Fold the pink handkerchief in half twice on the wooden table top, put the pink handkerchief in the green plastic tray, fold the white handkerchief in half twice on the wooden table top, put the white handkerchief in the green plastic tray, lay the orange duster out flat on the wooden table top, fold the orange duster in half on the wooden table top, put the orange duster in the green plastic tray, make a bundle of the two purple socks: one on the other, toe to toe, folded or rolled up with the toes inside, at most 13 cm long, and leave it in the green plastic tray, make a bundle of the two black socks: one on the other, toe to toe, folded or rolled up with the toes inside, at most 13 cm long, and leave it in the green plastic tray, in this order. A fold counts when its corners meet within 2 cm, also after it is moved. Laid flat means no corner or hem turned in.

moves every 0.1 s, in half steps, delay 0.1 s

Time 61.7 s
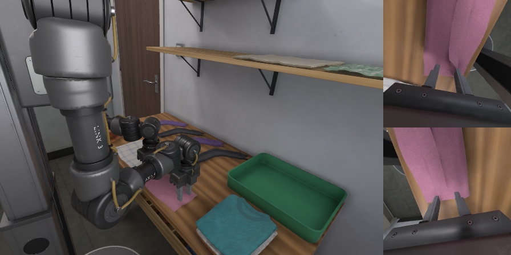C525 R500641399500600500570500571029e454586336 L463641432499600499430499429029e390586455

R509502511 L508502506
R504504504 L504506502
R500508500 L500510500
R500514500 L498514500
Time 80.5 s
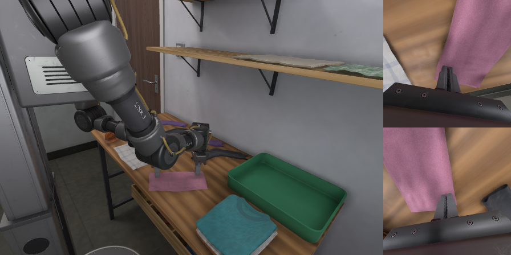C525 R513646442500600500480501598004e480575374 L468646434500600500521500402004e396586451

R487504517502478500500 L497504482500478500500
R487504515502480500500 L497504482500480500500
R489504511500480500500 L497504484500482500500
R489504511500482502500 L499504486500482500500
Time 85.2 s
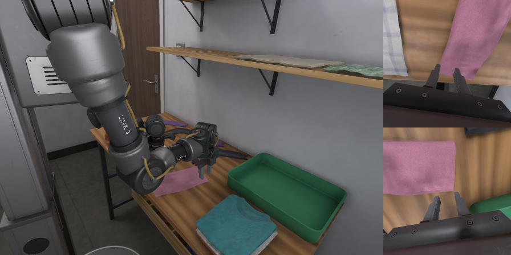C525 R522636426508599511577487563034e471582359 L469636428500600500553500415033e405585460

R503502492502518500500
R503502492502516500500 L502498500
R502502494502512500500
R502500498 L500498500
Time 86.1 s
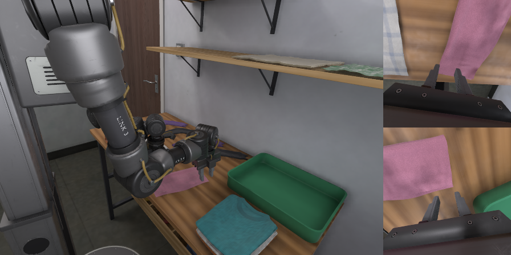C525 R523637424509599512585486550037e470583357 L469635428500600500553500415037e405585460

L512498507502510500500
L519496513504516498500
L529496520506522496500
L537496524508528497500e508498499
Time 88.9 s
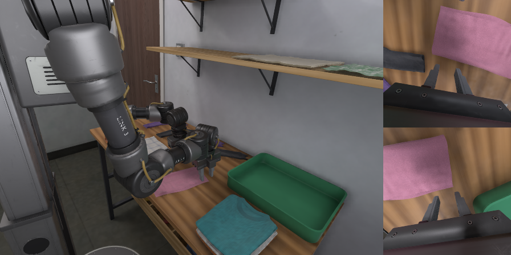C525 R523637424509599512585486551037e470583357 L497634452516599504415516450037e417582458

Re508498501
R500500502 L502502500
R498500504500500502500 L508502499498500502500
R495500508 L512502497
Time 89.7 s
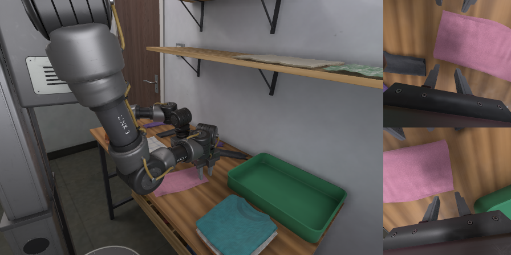C525 R521637426507599511585488551037e471582359 L501635451514599501414513450037e421580458

R495504512502500506500 L522510497496500504500
R495508512500500506500 L522512497496500504500
R495508514500500506500 L520514497496500504500
R497510512499500508500 L518516499496500504500
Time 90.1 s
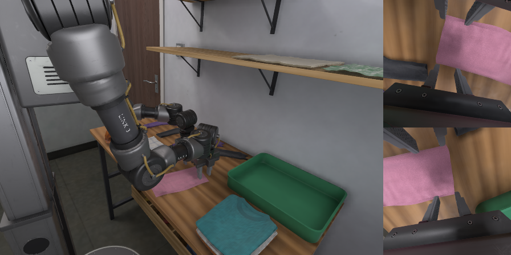C525 R520639429503599512586492551037e470582362 L505637451511599499414509449037e426578459

R499512510501500508500 L518518501494500506500
R502514506502500506500 L516518503494500506500
R502514506500500506500 L514516503496500506500
R504514504499500508500 L510516503496500506500
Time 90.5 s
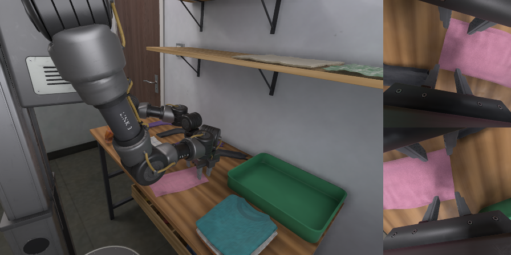C525 R520641431497599512586496551037e471580366 L508641451508600495414504449037e432575461

R504516502499500508500 L508516505496500506500
R504516500500500506500 L504518504496500504500
R502514502500500504500e520494505 L504516502498500504500
R500510502 L500514500
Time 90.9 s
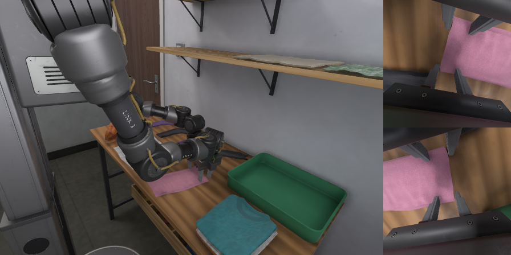C525 R521644431493599512586500551037e474579368 L510644452504600492414499449037e437573462

R500510498 L502510500
L500508500
hold
hold
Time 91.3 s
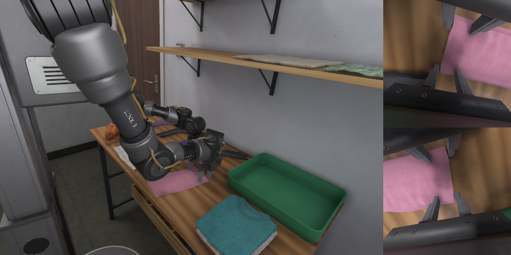C525 R521645431492599512586501551037e476578369 L510646452503600492414499449037e438572463

hold
R500504498498500500497 L498504500500500500496
hold
R500504498500500500493 L500504500500500500496
hold
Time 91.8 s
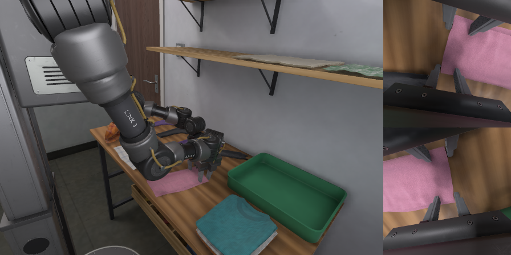C525 R521645431492599511586501551034e476578369 L510646452503600492414499449033e438572463

hold
hold
R502504500500500500496 L500504500500500498496
hold
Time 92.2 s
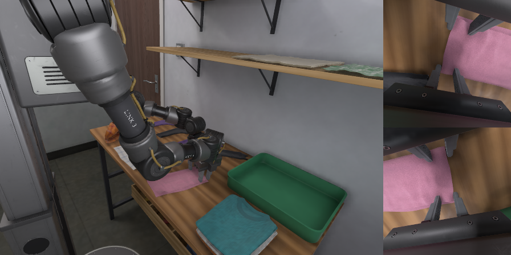C525 R521645431492599511586501551026e476578369 L510646452503600492414498449027e438572463

hold
hold
R502504500500500500497 L500504500500500500496
hold
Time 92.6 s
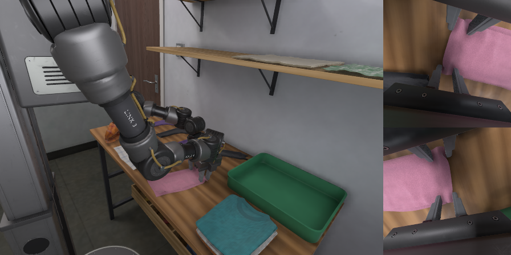C525 R521645431492599511586501551023e476578369 L510646452504600492414499449024e438572463

R502504500500500500497
hold
R500504498500500500497 L500504500500500500496
hold
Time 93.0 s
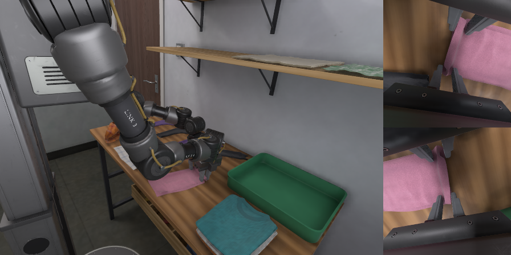C525 R521645431492599511586501551018e476578369 L510646452504600492414499449020e438572463

hold
hold
R502504498500500500497 L498504502500500500496
hold
hold
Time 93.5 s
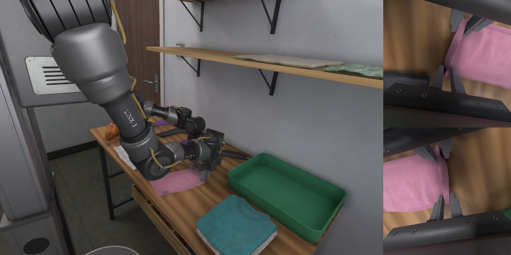C525 R521645431491599512586501551015e476578369 L510646452504600492414499449018e438572463

hold
R500506498498500500497 L498504502500500500495
hold
hold
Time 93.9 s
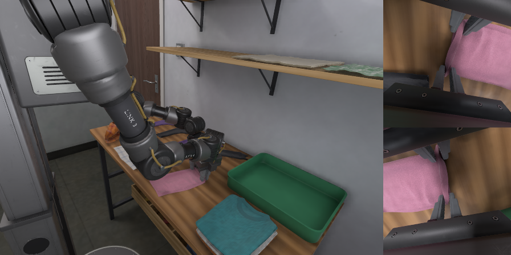C525 R521645432491599511586502551013e476578369 L510646451504600492414499449014e438572463

hold
R502504496500500500496 L500504502502500502496
L500504502502500502505
L498504504
L498504504500500500500
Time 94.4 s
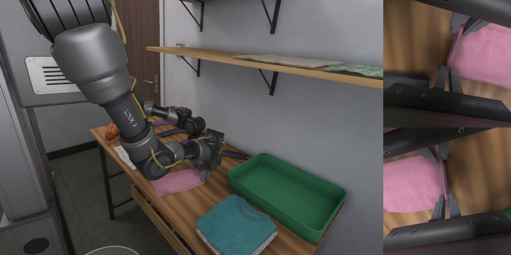C525 R521645431491599512586501551011e476578369 L510646451504600492414499449010e438572463

R502506498500500500497 L498504504500500500505
R502506498500500500497
R500506498498500500497 L498504504500500500490
hold
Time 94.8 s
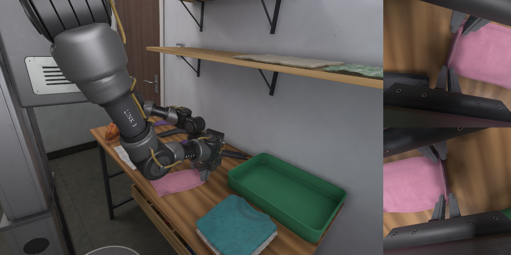C525 R521645432491599512586501551010e476578369 L510646451504600492414499449002e438572463

R502506496498500500495
L498506504502500502500
R502506496500500500495
R502506498500500500495
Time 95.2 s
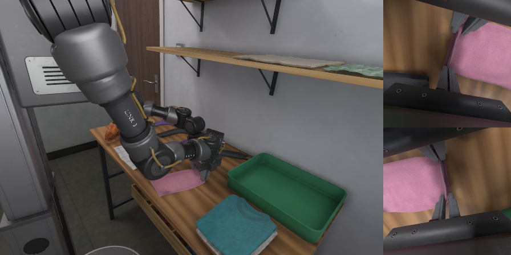C525 R521645432491599511586502551009e476578369 L510646451504600491414499449002e438572463

hold
hold
R500500496500500498500 L498498502502500498500
R498494496500500496500 L496492502
R496490496502500494500 L496486502502500496500
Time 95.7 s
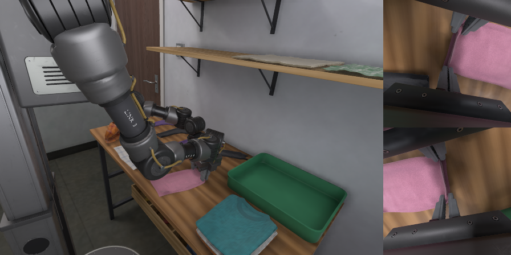C525 R521645431492599512586501551009e476578369 L510646451504600492414500449002e438572463

R496486496502502494500 L494482500504500494500
R494482494502502494500 L490480497504500494500
R492478494502500494500 L490478495504500494500
R491476491504500494500 L488478495502500496500
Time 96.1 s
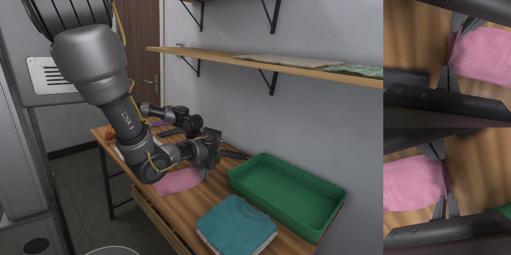C525 R520643431496599514586497551008e473580366 L509642451508600494414504449002e434574462

R489474491504500494500 L486476495504500494500
R485472489505500492500 L482472493504500494500
R481472487503500492500 L479472491505498492500
R477472484503500492500 L477472488505500492500
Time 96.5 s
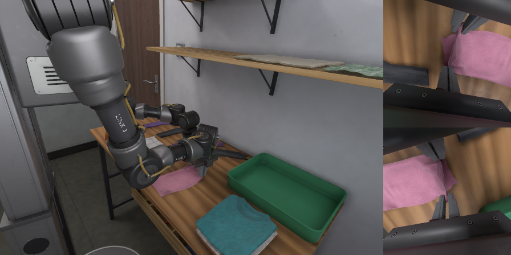C525 R518637430500599517586491550008e467582363 L507637450512599497414509450002e428577459

R477474484502500494500 L477476488504500494500
R477478484504500494500 L477478488504500494500
R477480484504500494500 L475480486504500494500
R477482484502500494500 L475480486504500494500
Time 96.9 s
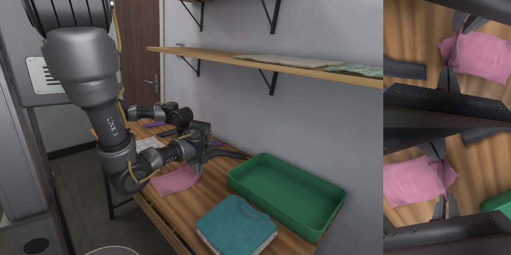C525 R513632427505598519585486550008e460584359 L502632447517599499415514450002e422580455

R477482484502500494500 L475482488504500494500
R477486484502500494500 L477486488504500496500
R479488487502500496500 L479490489504500496500
R481490489502500496500 L481492491
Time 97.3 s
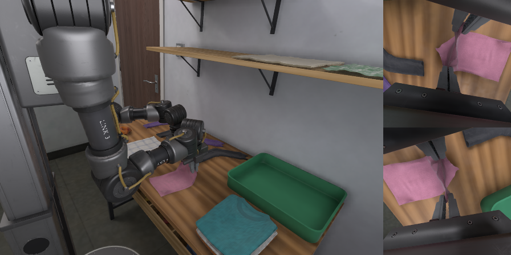C525 R508628424509597522585481550008e455585354 L497628444521598502415519450002e416582452

R485492489 L483494491502500496500
R487494489500500496500 L483494491
R489496491 L486494493502500498500
R492498494 L490498497
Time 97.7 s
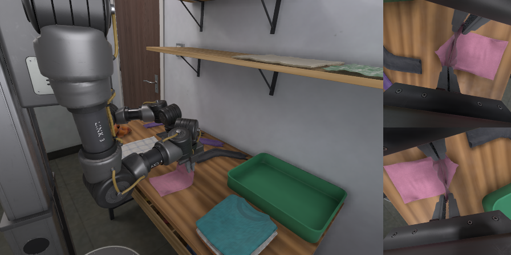C525 R505627422511597523584478550008e452586350 L494627442523597503416522451002e411584452

L496500500
R500500498500500500500
hold
hold
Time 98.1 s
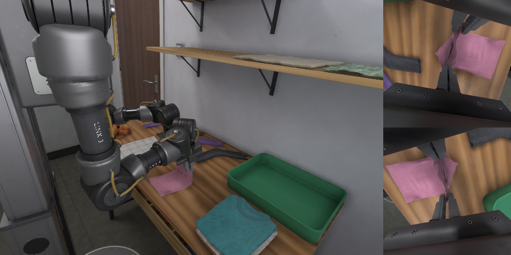C525 R504626421512597523584478550008e452586349 L493626441524597504416522451002e410584451

R506502502 L504502504
R512504505498500502500 L510504507500500502500
R516506507498500504500 L513506511498500504500
R517508509498500504500 L515508511
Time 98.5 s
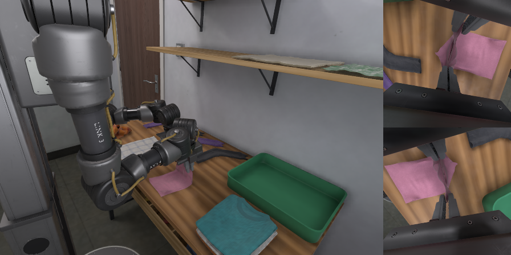C525 R505627422512597523584478550008e453586350 L494627442523597504416522451002e411584452

R517508509498500504500 L517508511498500504500
R519508509498500504500 L519508513498500504500
R521512511496500506500 L521512513498500506500
R525514512496500506500 L523514516498500506500
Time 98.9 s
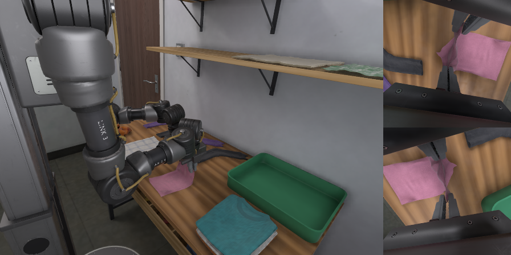C525 R508629424508597522585482550008e456585356 L497628444520598501415518450002e416582452

R527516514496500506500 L527516518498500506500
R527518514496500506500 L525518518496500506500
R527520514495500508500 L525520516495500508500
R527520514495502508500 L525522516495500508500
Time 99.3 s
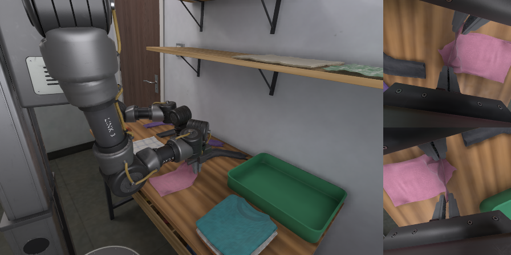C525 R513632426505598519585486551008e460584359 L502631447517599499415514450002e421581454

R527522514496502506500 L525522516497500508500
R525524514496500506500 L525524518498500506500
R523526510496500506500 L521524513498498506500
R519524509496500506500 L517526513496498506500
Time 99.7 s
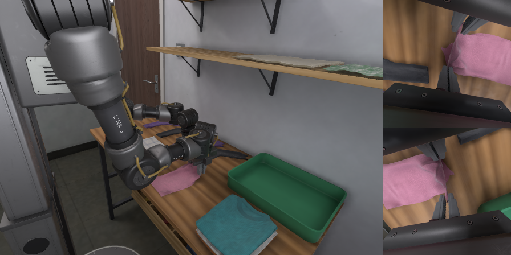C525 R518636429500599516586492551008e467582364 L507636450512599497414508450002e429577458

R516522507496500506500 L513524509496500506500
R512520505498500506500 L511520509498500506500
R510520503498500506500 L508520506498500506500
R506518502498500504500 L506518504498500504500
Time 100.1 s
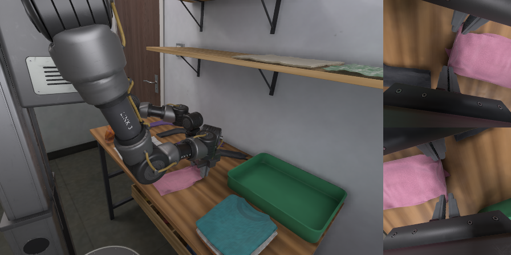C525 R521641431496599514586497551008e473580367 L510641452507600494414503449002e435574462

R506516500496500504500 L504516504498500504500
R504514500 L502514504
R502510500498500502500
R502504498 L500504502500500502500
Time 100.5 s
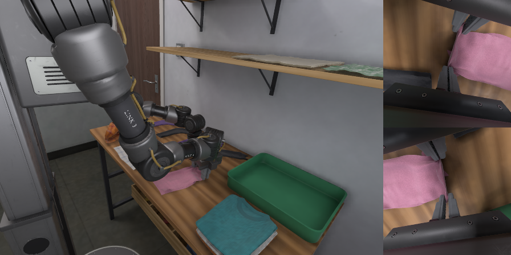C525 R522644432493599512586500551008e476579368 L511644452505600493414501449002e437572463

hold
hold
hold
hold
R502498500500500500522
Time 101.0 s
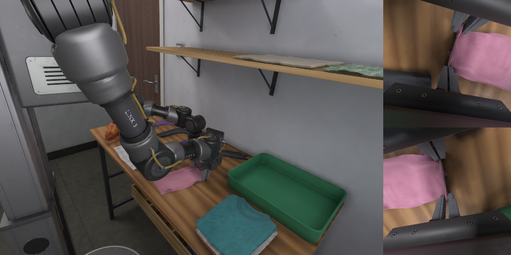C525 R522644432493599512586500551008e476578369 L511644452505600492414500449002e438572463

R504496500500500500526
R506494500500500498500
R504492500500500496518
R502488500498500496500
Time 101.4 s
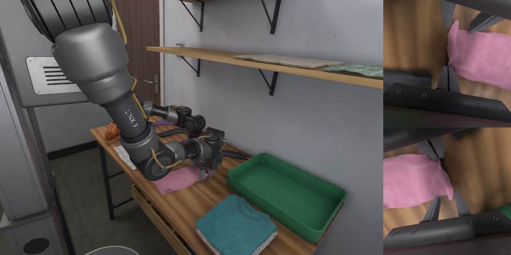C525 R523644432494599512586499551040e476578369 L511644452504600493414500449002e437572463

R502486498498500496504
R502484500500500494500
R502486498
R500486498500500496500
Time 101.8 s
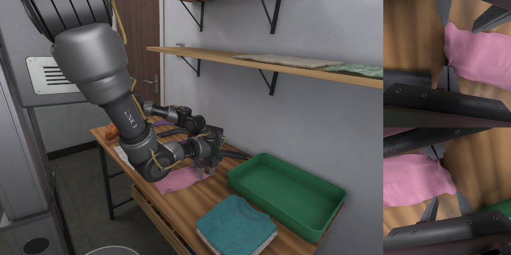C525 R523641432498599512586496551044e475579367 L511644452504600493414500449002e438572463

R500488500
R500494500
R500498500500500500503
R500500500
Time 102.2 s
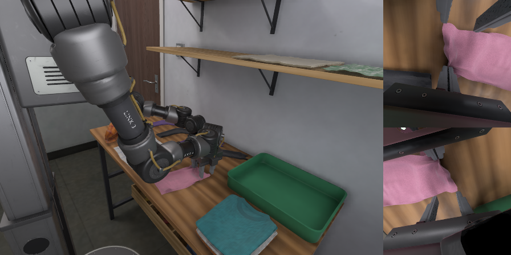C525 R523639431499599512586495551044e475579367 L511644452504600493414500449002e438572463

hold
hold
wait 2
R500496500 L502498500500500500530
R500494500500500500503 L504494500500500500537
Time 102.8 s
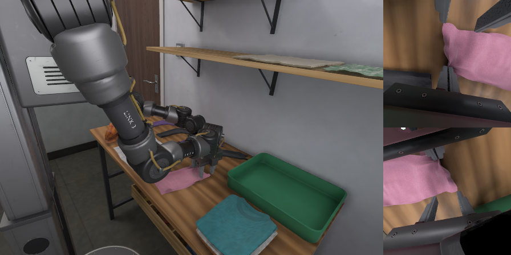C525 R523639431499599512586495551047e475579367 L511644452504600493414500449002e438572463

R498494500 L502488500500500498500
R498494498500500500506 L498486502502500496531
R496494498 L496484502502500496500
R494492498500500500503 L494480500502500496510
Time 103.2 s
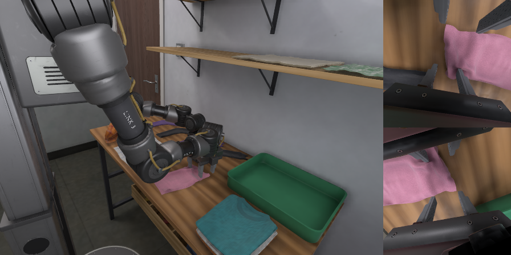C525 R523638431499599512586495551053e474579367 L511642453506600494414502449048e437573462

R494492498500500498500 L494478498502500494500
R492492495 L492480499504500494500
R489492491502500496500 L488482499504500494500
R485492491504500494500 L484482495504500494500
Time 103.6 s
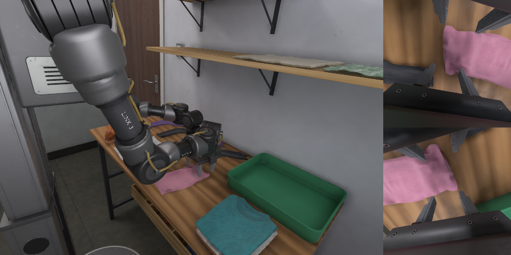C525 R522636431500599512586494551056e473580367 L510638452510599496414506449056e433575461

R485494491504500494500 L484484493504500494500
R485494491504500496500 L483488491504500494500
R485494491504500496500 L484492493502500494500
R487496491504500496500 L484494493
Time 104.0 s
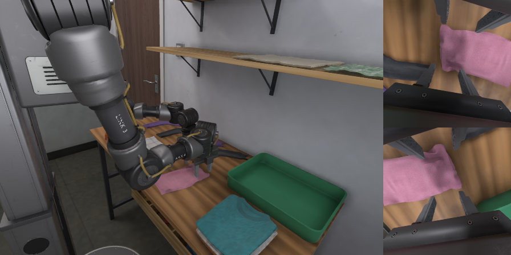C525 R519635429503599515586489551056e468582363 L506635451514599499415511449056e428578459

R488496493 L488494493502500496500
R490496493502500498500 L489496491
R494498498502500498500
hold
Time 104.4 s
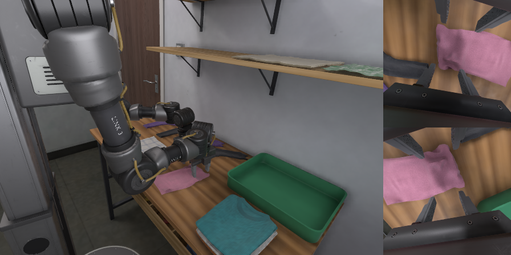C525 R516634427505598517585487550056e465583360 L504634450516599500415514449056e424579459

R500500500
hold
hold
B496500500
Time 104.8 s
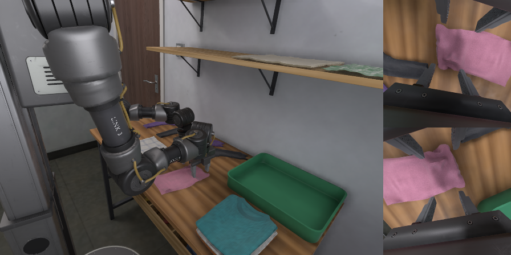C525 R516634427505598518585486550056e465583359 L504634450516599500415514449056e423580458

B484500500
B468500500
B454500500
B446500500
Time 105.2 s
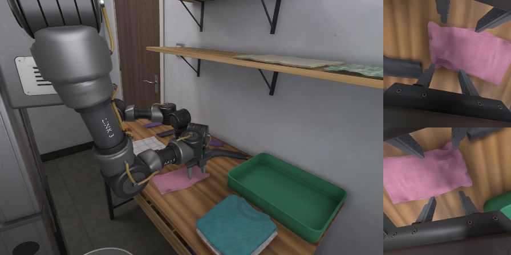C525 R510635424505598517585487550056e459583356 L498635446516599499415513449056e418579455

B446500500
B454500500
B468500500
B485500500
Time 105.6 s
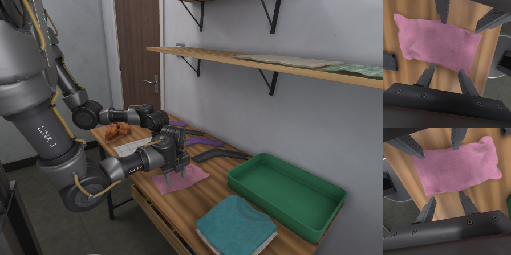C525 R489633412506598518585486550056e440583346 L477633434517599500415514449056e399580445

hold
hold
hold
hold
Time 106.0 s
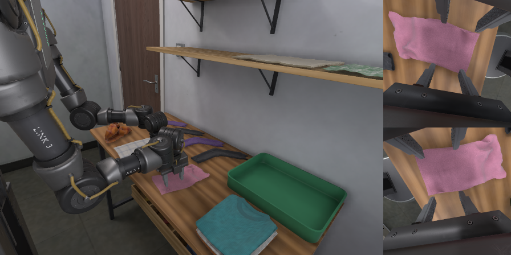C525 R489634412505598518585486550056e437583344 L477634434516599500415514449056e396580443

hold
R494502502500500502500 L494502498
R494506506 L492510497498500502500
R490510507498500504500 L490514499496500504500
